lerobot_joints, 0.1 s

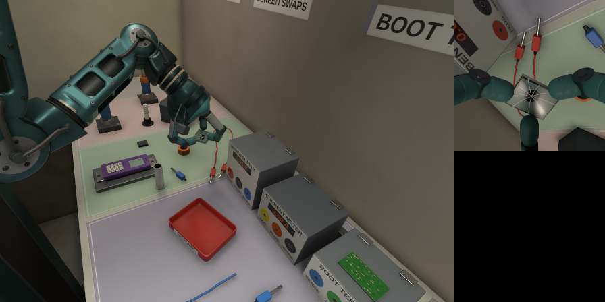R joints -29 -19 134 -47 -92 -97, 348 34 140, 36 5 -93, -48 86 -14, 37, tips 0 -25 135, 24 14 136, -24 14 136. Torso joints 814. Base. Camera 143 -403 468, 43 67 -61, 87 -49 7
{"j1.pos": -28.7, "j2.pos": -18.9, "j3.pos": 134.4, "j4.pos": -47.3, "j5.pos": -91.9, "j6.pos": -96.6, "grip.pos": 25, "thumb_x.pos": 0.0, "thumb_y.pos": -24.6, "thumb_z.pos": 134.8, "index_x.pos": 24.3, "index_y.pos": 14.0, "index_z.pos": 136.1, "middle_x.pos": -24.3, "middle_y.pos": 14.0, "middle_z.pos": 136.1, "t1.pos": 814.0, "forward.pos": 0.0, "left.pos": 0.0, "turn_left.pos": 0.0}

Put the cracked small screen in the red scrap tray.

{"j1.pos": -22.0, "j2.pos": -18.7, "j3.pos": 132.6, "j4.pos": -49.6, "j5.pos": -98.6, "j6.pos": -89.7, "grip.pos": 15, "thumb_x.pos": 0.0, "thumb_y.pos": -24.7, "thumb_z.pos": 135.0, "index_x.pos": 20.2, "index_y.pos": 12.0, "index_z.pos": 134.3, "middle_x.pos": -20.2, "middle_y.pos": 12.0, "middle_z.pos": 134.3, "t1.pos": 814.0, "forward.pos": 0.1, "left.pos": 0.0, "turn_left.pos": 0.0}
